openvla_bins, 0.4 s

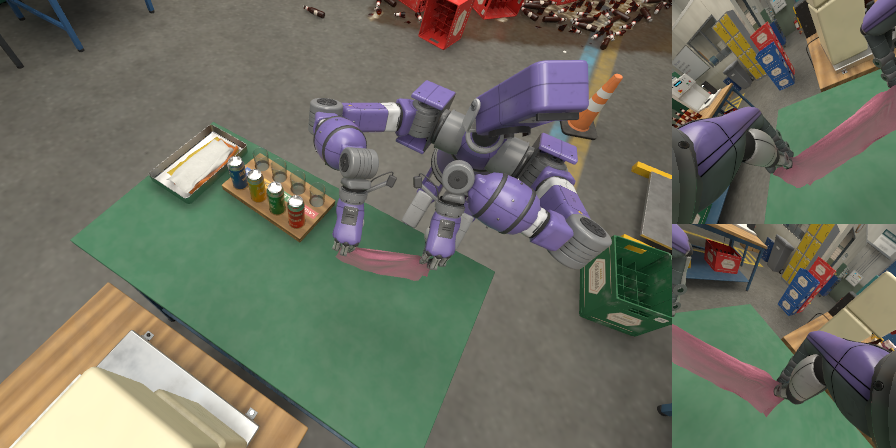R 34 58 895, -7 52 85, -17 83 -52, 0, tips 15 37 125, 17 51 126, 4 50 126, -13 47 122. L 224 85 892, -6 54 84, 17 -82 54, 0, tips 14 -43 125, 22 -55 127, 4 -54 125, -12 -47 122. Base. Camera 1035, 6 -53 -85

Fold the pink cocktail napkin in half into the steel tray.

128 125 124 128 128 128 1 128 128 128 128 128 128 128 128 128 128 128 128 129 125 124 128 128 128 0 128 128 128 128 128 128 128 128 128 128 128 128 128 128 128
